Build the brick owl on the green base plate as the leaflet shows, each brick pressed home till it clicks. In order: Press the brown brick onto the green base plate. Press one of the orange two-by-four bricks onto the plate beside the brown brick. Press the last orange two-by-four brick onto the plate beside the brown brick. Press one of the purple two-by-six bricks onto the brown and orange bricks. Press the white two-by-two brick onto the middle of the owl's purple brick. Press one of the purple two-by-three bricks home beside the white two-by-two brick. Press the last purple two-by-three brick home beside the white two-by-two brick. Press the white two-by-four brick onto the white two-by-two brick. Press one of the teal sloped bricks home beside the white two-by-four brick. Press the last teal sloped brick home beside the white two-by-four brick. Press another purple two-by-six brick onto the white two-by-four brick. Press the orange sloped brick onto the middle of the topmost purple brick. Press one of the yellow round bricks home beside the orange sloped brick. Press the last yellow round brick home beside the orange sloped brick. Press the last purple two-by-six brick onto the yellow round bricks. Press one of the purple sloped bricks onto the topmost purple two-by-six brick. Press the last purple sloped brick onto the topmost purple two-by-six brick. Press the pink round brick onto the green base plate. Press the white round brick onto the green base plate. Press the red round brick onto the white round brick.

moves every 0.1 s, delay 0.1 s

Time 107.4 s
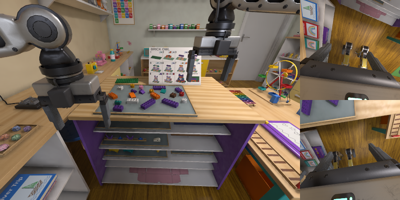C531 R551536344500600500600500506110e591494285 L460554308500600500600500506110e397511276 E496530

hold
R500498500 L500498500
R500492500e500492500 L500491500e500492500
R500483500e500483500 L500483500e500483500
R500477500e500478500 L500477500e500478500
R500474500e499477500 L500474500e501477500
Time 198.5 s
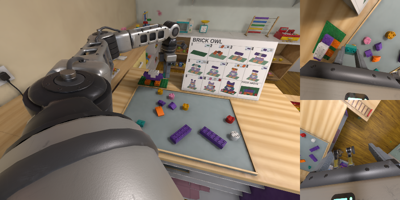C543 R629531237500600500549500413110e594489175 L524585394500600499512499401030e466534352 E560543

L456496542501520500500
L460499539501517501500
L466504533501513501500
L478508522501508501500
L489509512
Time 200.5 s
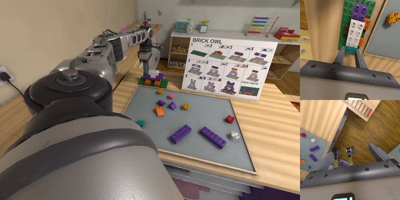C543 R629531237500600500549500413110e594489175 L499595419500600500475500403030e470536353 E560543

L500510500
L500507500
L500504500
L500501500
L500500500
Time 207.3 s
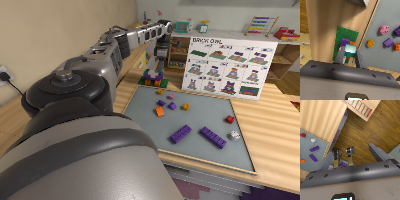C543 R629531237500600500549500413110e594489175 L522587409500600499478499402030e477534353 E560543

L501501505501501500500
hold
hold
L499507500
L498514500
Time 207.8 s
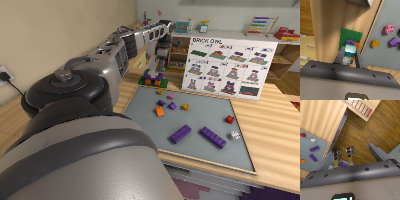C543 R629531237500600500549500413110e594489175 L523588413500600500475500403030e482534353 E560543

L498514500
L498511500
L499508500
L499506500
L501503501
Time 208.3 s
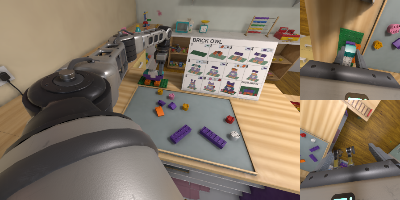C543 R629531237500600500549500413110e594489175 L522594413500600500475500403030e481536353 E560543

L501501502
L500501501
L499501498
L499506498
L500510500
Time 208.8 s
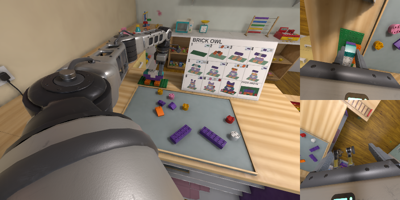C543 R629531237500600500549500413110e594489175 L522595413500600500475500403030e481537353 E560543

L500510500
L500507500
L500504500
L500501500
L500500500
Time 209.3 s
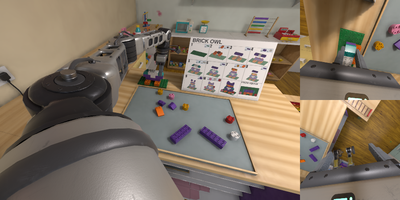C543 R629532237500600500549500413110e594489175 L522595413500600500475500403030e481537353 E560543

hold
hold
L500500500500500500514
hold
hold
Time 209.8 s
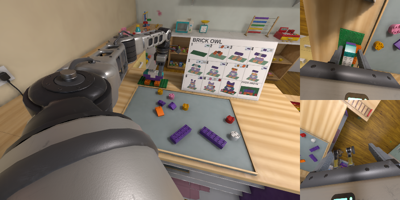C543 R629531237500600500549500413110e594489175 L522595413500600500475500403044e481537353 E560543

hold
L500496500
L500488500
L503477495
L507465486500502500500
L512468473500504500500
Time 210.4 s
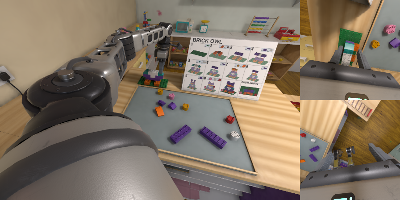C543 R629531237500600500549500413110e594489175 L523588411500600500474500403044e480535353 E560543

L520484457500506500500
L524500447500508500500e479499499
L525509443499509500500e487501499
L526513443499510500500e494504499
L526514444499511500500e501505500
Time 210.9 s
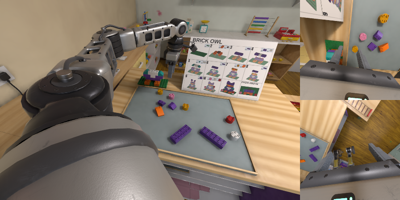C543 R629531237500600500549500413110e594489175 L534584386500600501461501408044e470533353 E560543

L526514444499512500500e508503501
L526514443499512500500
L526514443499512500500
L525514444499512500500
L525513445499511500500
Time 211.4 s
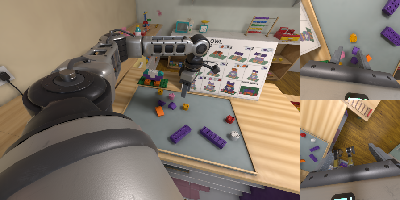C543 R629531237500600500549500413110e594489175 L548591355500600501442501419044e474536353 E560543

L526513444499511500500
L526513444499511500500e537507496
L525513445500510500500e538507494
L523513449500508500500e536509492
L520513456499506500500e534510490
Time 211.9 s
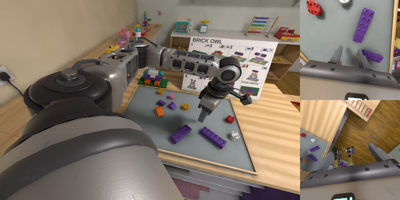C543 R629531237500600500549500413110e594489175 L561598324500600501427500432044e492540351 E560543

L515511467499504500500e526508491
L510509479
L506506489500501499500
L502503496
hold
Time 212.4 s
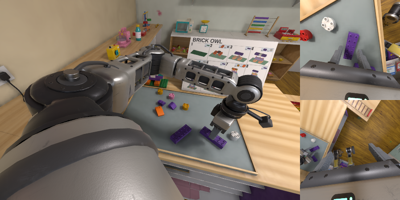C543 R629531237500600500549500413110e594489175 L567603311500600500423500436044e505544347 E560543

hold
hold
L500508500
L500516500
L499516500
L500510500
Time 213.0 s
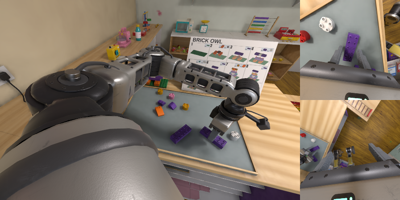C543 R629531237500600500549500413110e594489175 L567606311500600500423500436044e505546347 E560543

L500505500
hold
hold
hold
L500500500500500500460
L500500500500500500460
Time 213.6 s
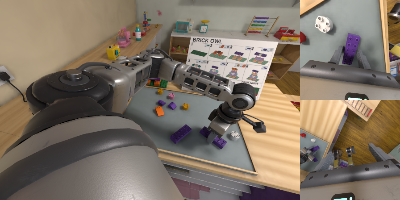C543 R629531237500600500549500413110e594489175 L567609311500600500423500436044e505547346 E560543

L500500500500500500460
hold
L500495500
L500487500
L495479509500499500500
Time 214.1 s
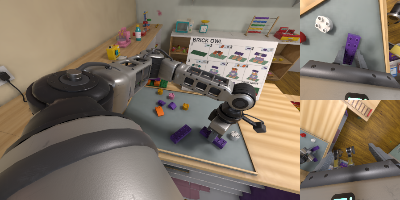C543 R629531237500600500549500413110e594489175 L567608311500600500423500436030e505547346 E560543

L487475525500498500500
L479476540500495500500
L472483548500493500500
L470487553500492500500e455486509
L469490555500491501500
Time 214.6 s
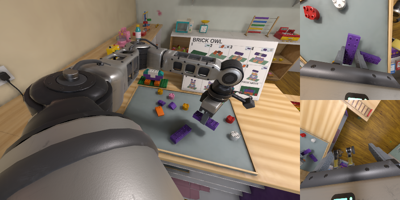C543 R629531237500600500549500413110e594489175 L559597327501600500428501431030e491541352 E560543

L469490555500490501500
L470491555500489500500
L470490555500488500500
L469490555500489501500
L469490555501489500500
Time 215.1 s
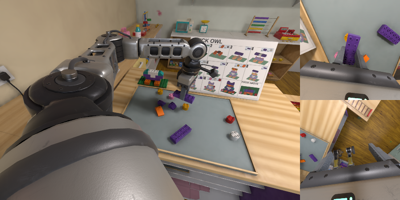C543 R629531237500600500549500413110e594489175 L542591357500600499443500418030e470536353 E560543

L470491555501488500500
L470490555501488500500
L469490555501489500500
L469490555501490500500e502493502
L470491555500491501500
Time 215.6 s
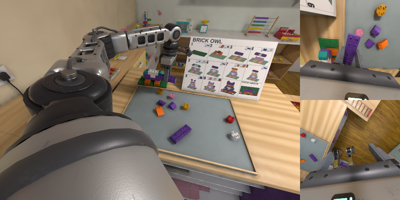C543 R629531237500600500549500413110e594489175 L525586387500600500462500408030e463534352 E560543

L473494551501493501500
L476499545501494500500
L482503535501496500500
L489507521
L496508510
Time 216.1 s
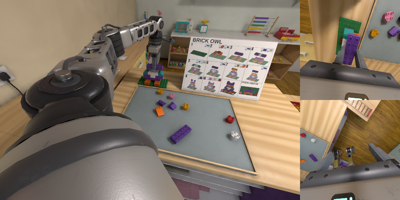C543 R629531237500600500549500413110e594489175 L511584413500600499474499403030e472533353 E560543

hold
hold
L501500500500499500500
hold
hold
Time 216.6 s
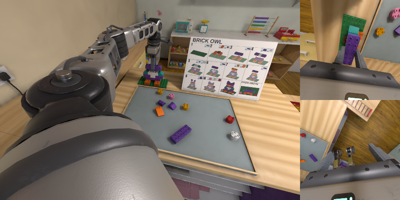C543 R629531237500600500549500413110e594489175 L510586416500600500475500403030e474533353 E560543

L499505500
L498511500
L500510500
L504506499
L502502500
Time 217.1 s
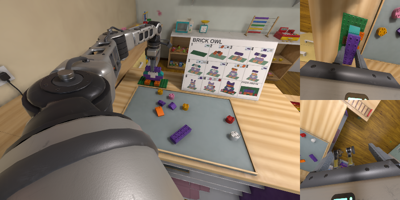C543 R629531237500600500549500413110e594489175 L510590416500600500475500403030e474535353 E560543

L499502502
L499501500
L500503497
L500512498
L500522500500500500500
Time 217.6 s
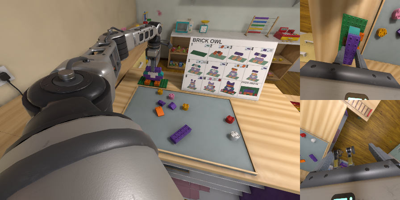C543 R629531237500600500549500413110e594489175 L510590415500600500475500403030e474535353 E560543

L500523500
L500519500
L499511500
L499503500
L500501500
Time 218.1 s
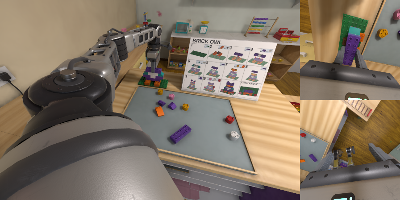C543 R629532237500600500549500413110e594489176 L511591416501600501475501403031e474536354 E560543

hold
hold
hold
L500501500500500501513
hold
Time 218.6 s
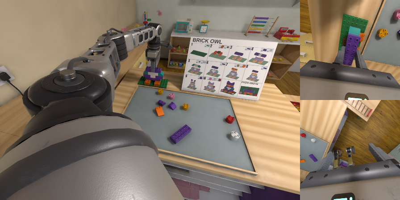C543 R629531237500600500549500413110e594489175 L511591416501600501475501403031e473535353 E560543

hold
hold
L499498500
L500492500
L500483499500499500500
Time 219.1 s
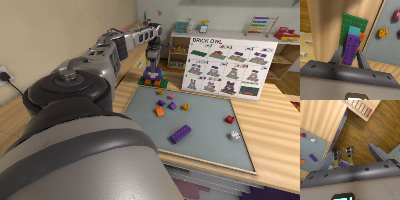C543 R629531237500600500549500413110e594489175 L510591415500600500475500403044e473535353 E560543

L501467495500496500500
L501457488499491500500
L502467475500482500500
L502485464500472500500
L502502460499467500500
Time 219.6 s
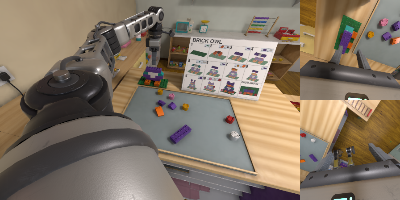C543 R629532237500600500549500413110e594489175 L511574407500600501495501400044e467531353 E560543

L503513461499465500500
L504518464499465500500
L503518465499464500500
L503518466499464499500
L503517467499464499500
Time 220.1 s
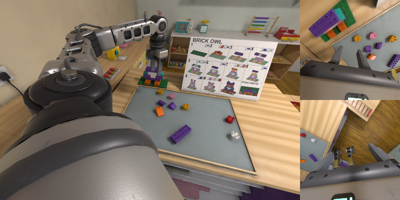C543 R629531237500600500549500413110e594489175 L512581387500600501558501419044e453532349 E560543

L503517468499464500500
L503517468499464500500
L502517467500464500500
L502517465500464500500
L503518464499465500500
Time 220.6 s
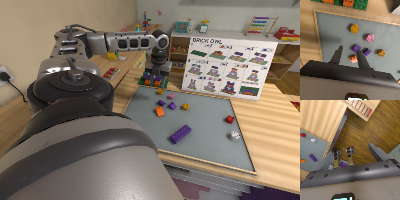C543 R629531237500600500549500413110e594489175 L514590369499600501596501473044e446531346 E560543

L504520463499466499500
L503520464500470499500
L502519468500477500500
L502515477500485500500
L502511486499492500500
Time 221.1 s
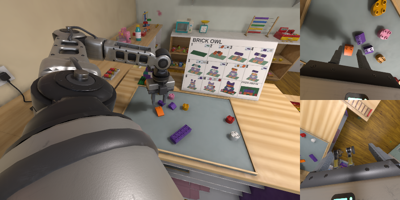C543 R629531237500600500549500413110e594489175 L515601351499600500597500526044e444531345 E560543

L501506494
L500502498500499500500
L500500500
hold
hold
hold
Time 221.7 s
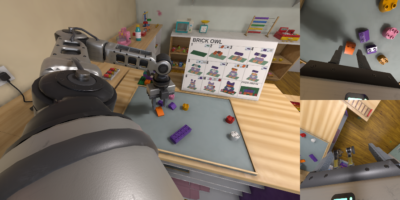C543 R629531237500600500549500413110e594489175 L515603348500600500595500531044e445532346 E560543

L500509500
L500516500
L500515500
L501510500
L500505500
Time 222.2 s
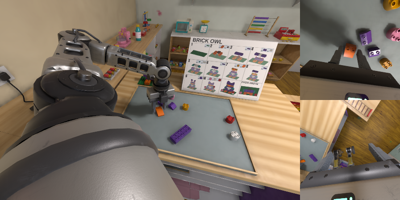C543 R629531237500600500549500413110e594489175 L515608348500600500595500531044e446533346 E560543

L500502500
hold
hold
L500500500500500500460
L500500500500500500460
L500500500500500500460
